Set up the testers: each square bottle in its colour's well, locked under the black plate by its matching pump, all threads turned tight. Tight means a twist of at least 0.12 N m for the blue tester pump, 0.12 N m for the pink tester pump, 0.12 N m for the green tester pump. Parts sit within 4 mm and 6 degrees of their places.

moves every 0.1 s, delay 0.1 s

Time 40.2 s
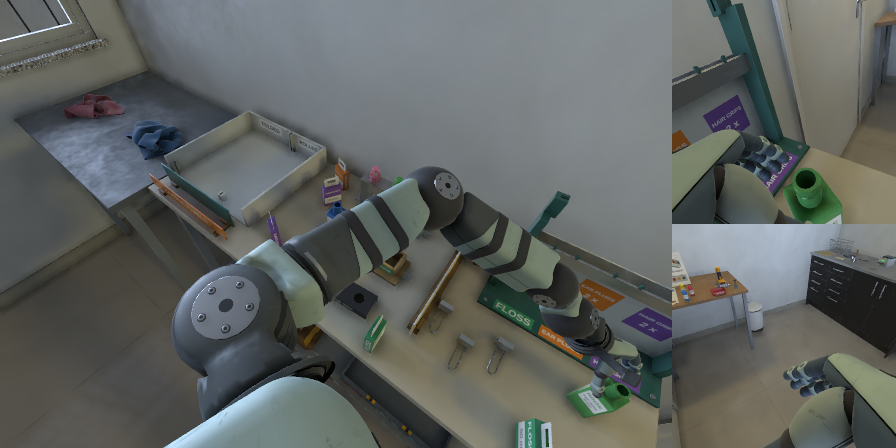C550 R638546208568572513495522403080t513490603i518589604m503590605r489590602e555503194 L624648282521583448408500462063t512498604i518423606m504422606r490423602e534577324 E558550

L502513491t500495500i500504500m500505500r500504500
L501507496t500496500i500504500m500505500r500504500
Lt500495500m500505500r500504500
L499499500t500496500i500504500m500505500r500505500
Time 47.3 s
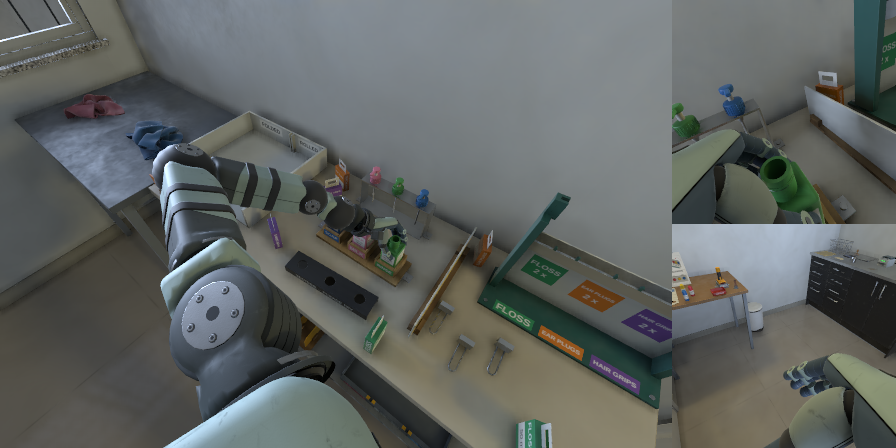C550 R638547209568572513495522403080t513490603i518589604m503590605r489590602e556503194 L537651359542584466436501423042t513489605i518434606m503434606r489435602e440578343 E558550

L499497499t500502500i500497500m500497500r500497500
L497489501t500505500i500494500m500494500r500494500
L494479502t500501500i500498500m500498500r500497500
L488466503501500500500t500503500i500497500m500496500r500495500
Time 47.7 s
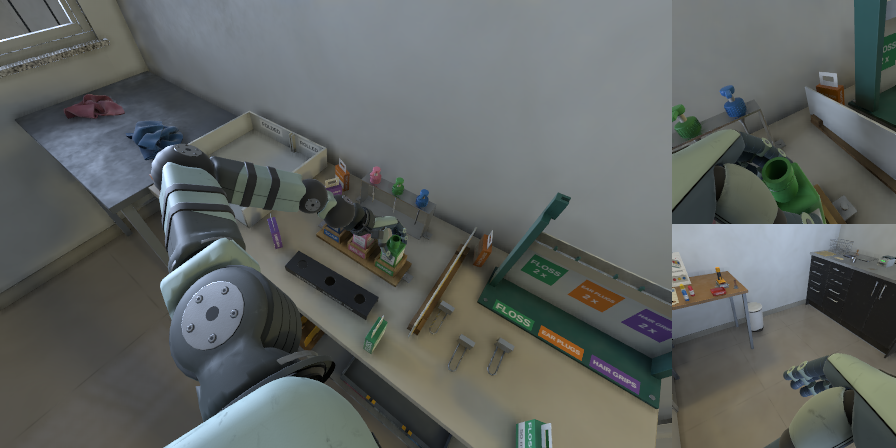C550 R638547209568572513495522403080t513490603i518589604m503590605r489590602e556503194 L536648359542584466436501423049t513492605i518430606m503430606r489431602e436578341 E558550

L482458502501500501500
L475463497502499503500t500505500i500495500m500494500r500494500
L471474492503498504500t500501500i500498500m500498500r500498500
L472487491503497504500t500504500i500496500m500496500r500496500
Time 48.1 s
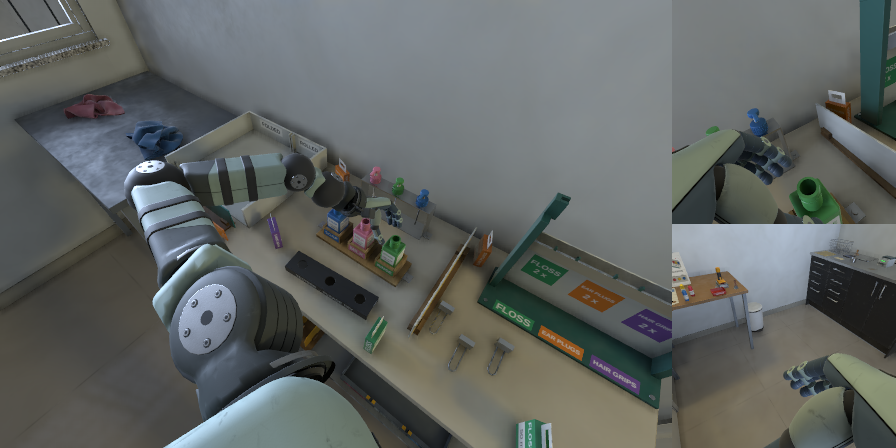C550 R638546209568572513495522403080t513490603i518589604m503590605r489590602e556503194 L528633359540586468437501422056t513495605i518427606m503426606r489426602e426583332 E558550

L475495492502498503500
L476499492502498503500t500506500i500494500m500495500r500494500
L476500492502498504500t500502500i500498500m500498500r500498500
L475503491502498504500t500505500i500495500m500496500r500496500
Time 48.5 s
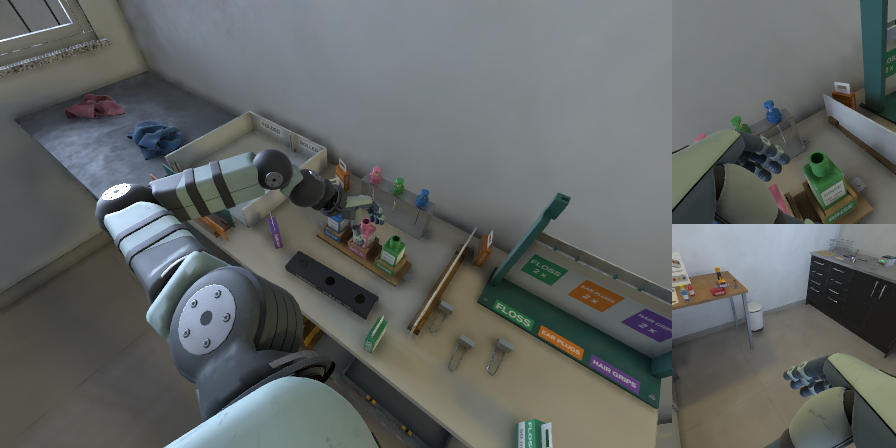C550 R638547209568572513495522403080t513490603i518589604m503590605r489590602e557503194 L518631357538588472440501420063t512498605i518423606m503423606r489422602e421585326 E558550

L472507490502498504500t500503500
L468516489503497503500t500506500i500494500m500494500r500494500
L465525489503497503500t500506499i500495499m500493499r500494500
L466533489502498503500
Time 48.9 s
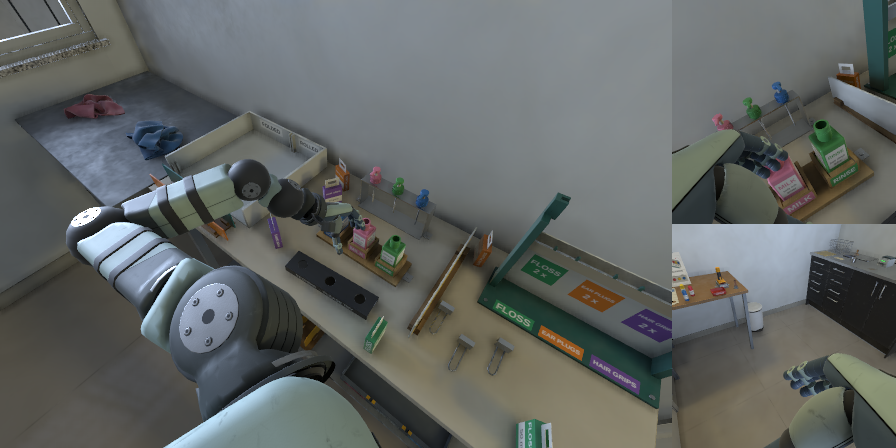C550 R638547209568572513495522403080t513490603i518589604m503590605r489590602e557503194 L504637353534591477444500417076t512505605i518416606m503417606r489416602e411589311 E558550

L470536490
L478531493
L486521495501500501500e495502486
L493510497i500496499e497497495
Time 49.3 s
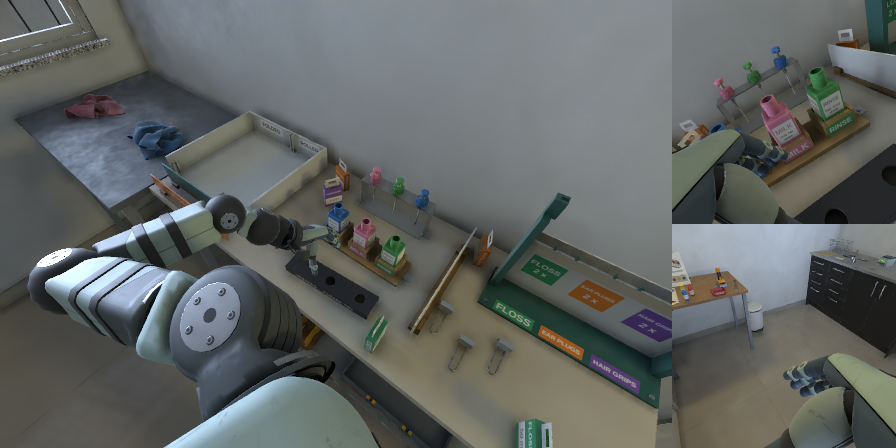C550 R638546209568572513495522403080t513490603i518589604m503590605r489590602e557503195 L494649350532592479444500417080t512508604i518417606m503413605r489413602e409592301 E558550

hold
hold
hold
L502505496500499500500e500496503
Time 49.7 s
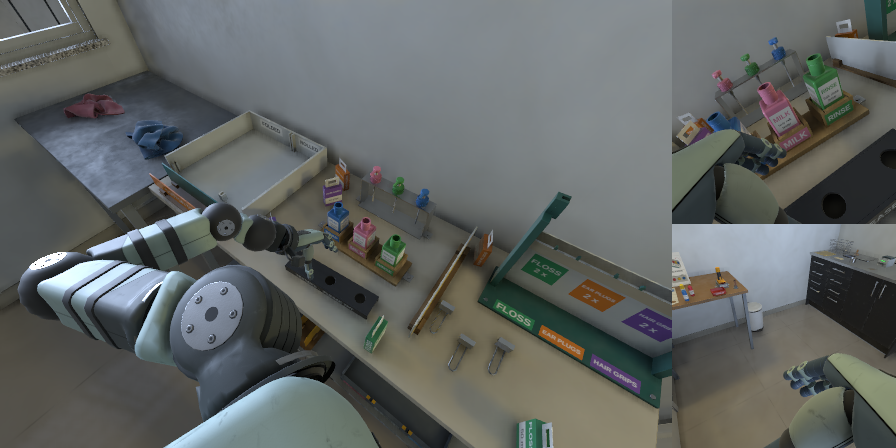C550 R638546209568572513495522403080t513490603i518589604m503590605r489590602e557503195 L492652349531593480444500417081t512508604i518414605m503413605r489413602e408591300 E558550

L504513494t500499500m500501500e501495506
L506519492e502500506
L508521492500499500500t500498500i500501500m500502500r500501500e503505506
L508521493i500502500r500502500e504508506
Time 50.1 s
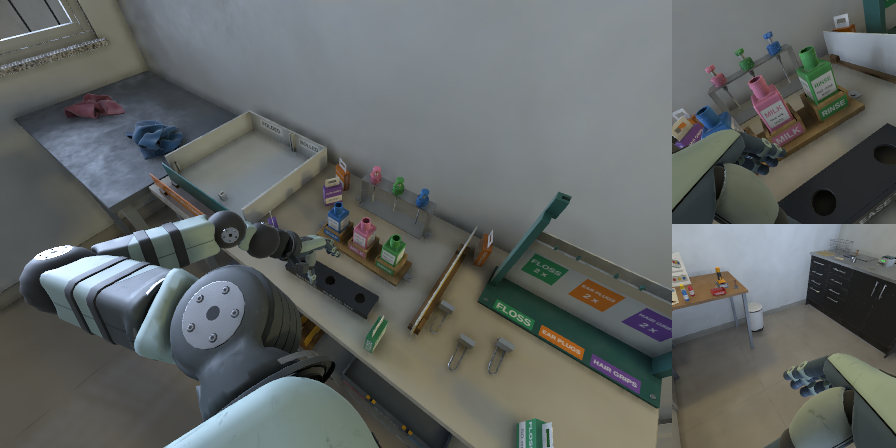C550 R638546209568572513495522403080t513490603i518589604m503590605r489590602e557503195 L493657347531593480445500416081t512507604i518413605m503414605r489413602e408590302 E558550

L507520494t500496501i500501500m500503501r500501500e505512504
L505517495t500493501i500503500m500505501r500504500
L504513496i500505500m500506500r500504500
L502507496i500505500r500504500
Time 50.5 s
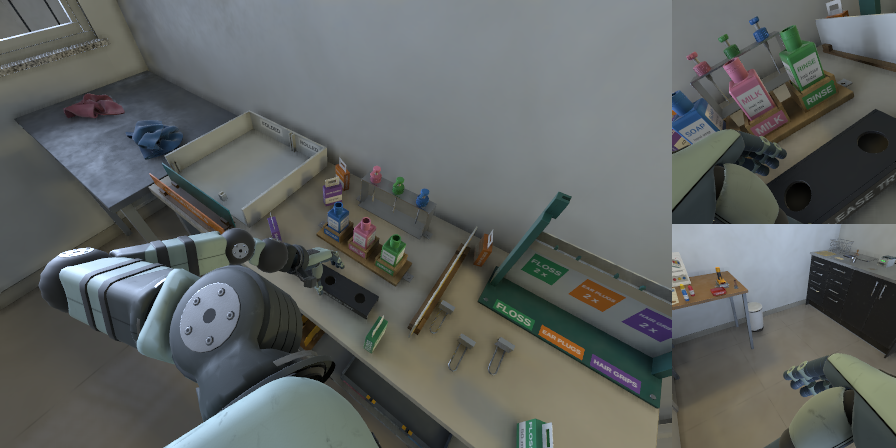C550 R638546209568572513495522403080t513490603i518589604m503590605r489590602e557503195 L497666345531593480446500416072t512502605i518417605m503418606r489416602e410595303 E558550

L501502498t500496500i500504500m500505500r500504500
Li500505500m500505500r500504500
Lt500497500i500505500m500505500r500505500
Lt500497500i500505500m500505500r500505500
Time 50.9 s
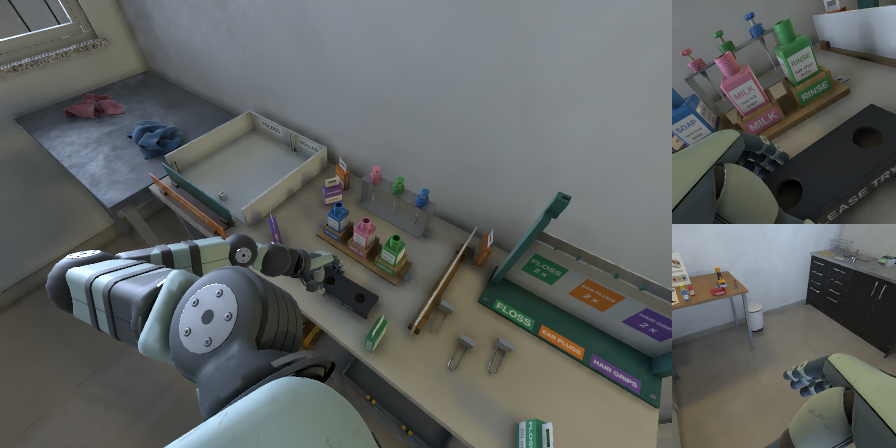C550 R638546209568572513495522403080t513490603i518589604m503590605r489590602e557503195 L497668345531593480446500416062t513498605i518422605m503423605r489421602e410596304 E558550

Lt500497500i500505500m500505500r500505500
Lt500501500i500505500m500501500r500505500
Lt500497500i500502500m500501500r500506500
Lt501484500i500506500m500503500
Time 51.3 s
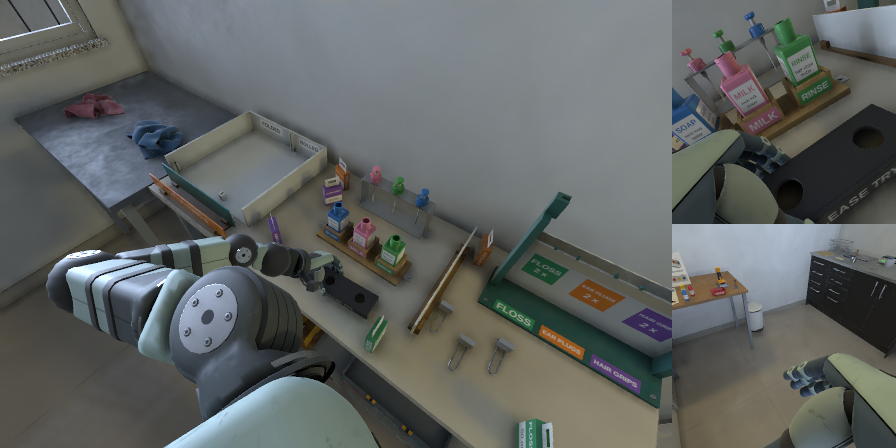C550 R638546209568572513495522403080t513490603i518589604m503590605r489590602e557503195 L497668345531593480446500416058t512498605i518428605m503427605r489427602e410596304 E558550

Lt502472497i500512499m500507499
Lt502469496i500514499m500508499r500504500
L500495499t501470495i500516498m500509498
L500486499i499517498m500510498
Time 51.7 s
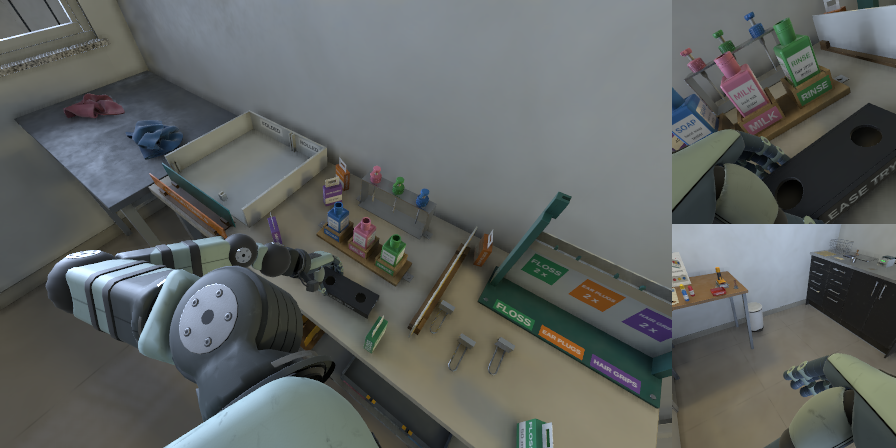C550 R638546209568572513495522403080t513490603i518589604m503590605r489590602e557503195 L497668345531593480446500416055t514495605i518428605m503428605r489428602e410596304 E558550

L502474502
L506461507500501500500t500470495
L510453511500502500500e503482517
L512451513e506482520
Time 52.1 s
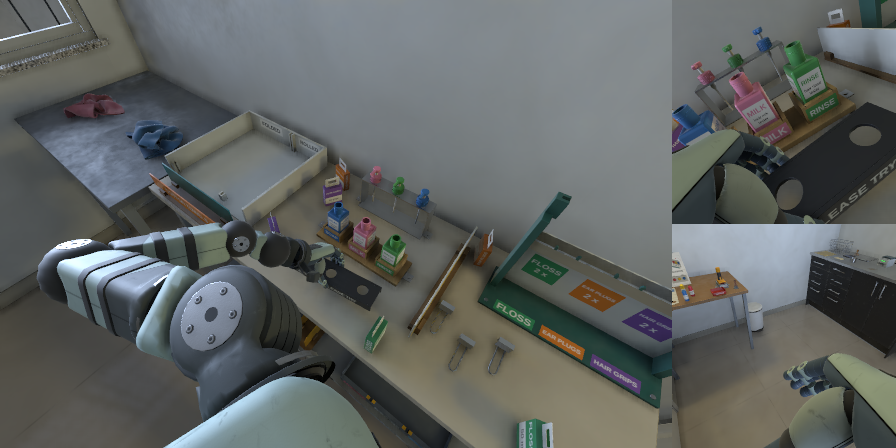C550 R638546209568572513495522403080t513490603i518589604m503590605r489590602e557503195 L499655347531593479445500416054t513495605i517428605m503428605r489428602e410588308 E558550

L514453517500501500500e509484524
L518457521500502500500
L522465527500503500500
L528477533500503500500
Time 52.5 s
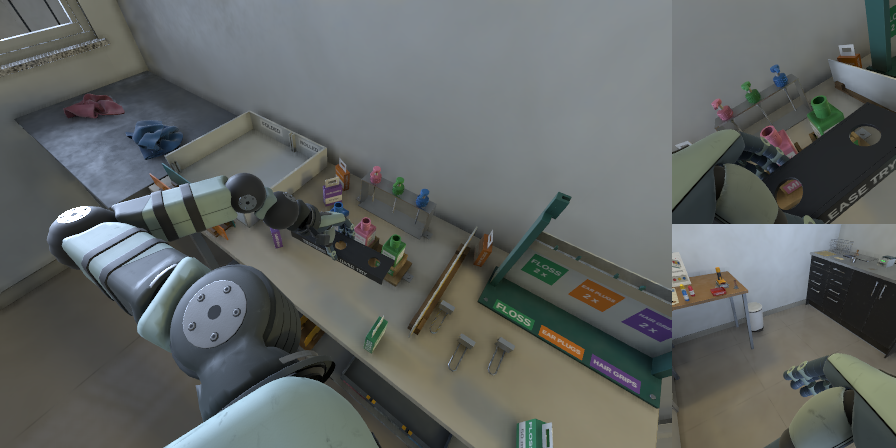C550 R638546209568572513495522403080t513490603i518589604m503590605r489590602e557503195 L505638354531593479443500418054t513495605i517428605m503428605r489428602e414583317 E558550

L530489536500503500500
L529500534500503500500t499470495r501505499
L522509526
L510516512501501499500
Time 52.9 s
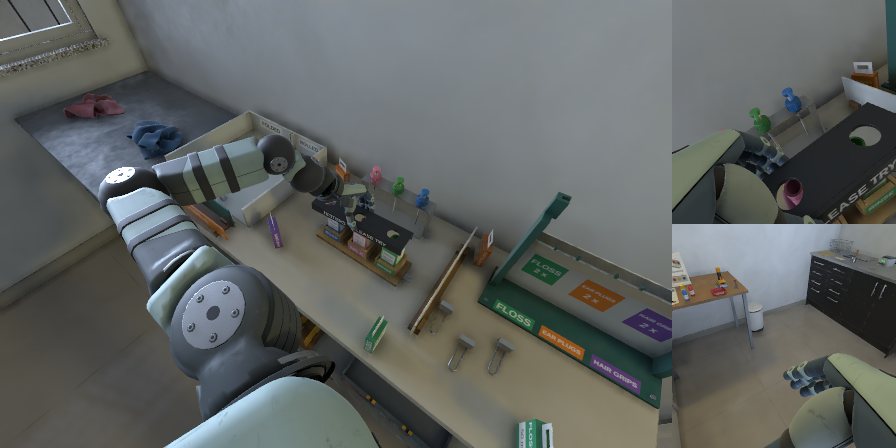C550 R638546209568572513495522403080t513490603i518589604m503590605r489590602e556503194 L517633369529593476440499420054t513495605i517428605m503428605r489428602e426579332 E558550

L501515501
L498507498
hold
hold
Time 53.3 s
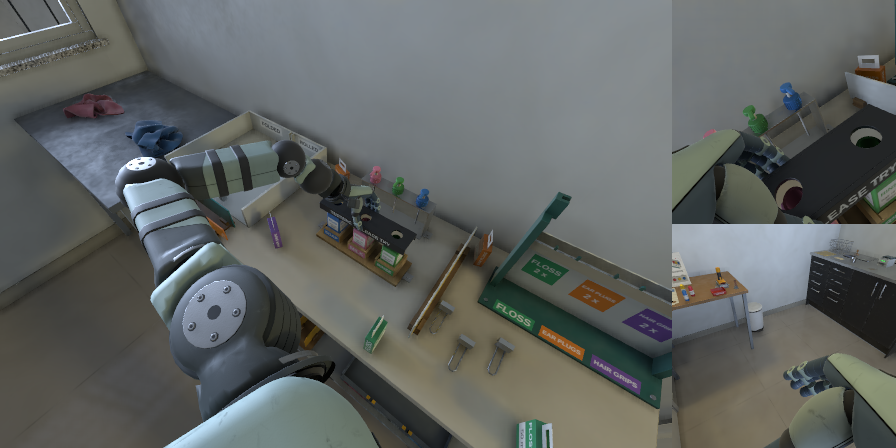C550 R638546208568572513495522403080t513490603i518589604m503590605r489590602e556503194 L520638373530593477439500421054t512495605i517428605m503428605r489428602e429578335 E558550

hold
L500500498
L500500497501501500500
L499501497
